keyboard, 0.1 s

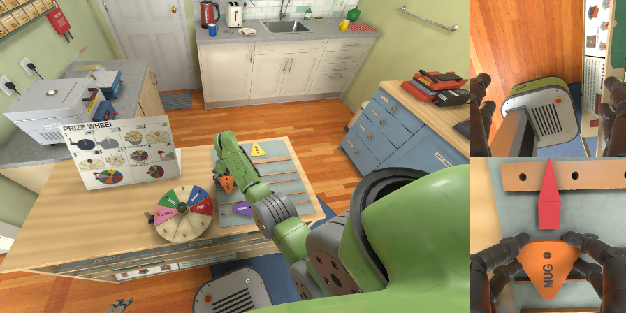R -22 739 449, 0 100 0, 99 0 16, 38, tips 19 -27 145, 18 27 145, -18 38 147, -18 -39 147. L -413 928 -85, 0 100 0, -4 0 100, 126, tips 18 74 147, 18 -74 147, -18 -74 147, -18 74 147. Base. Head -20 52. Camera 1613, 2 79 62, 100 -2 0

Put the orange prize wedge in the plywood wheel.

R> x20
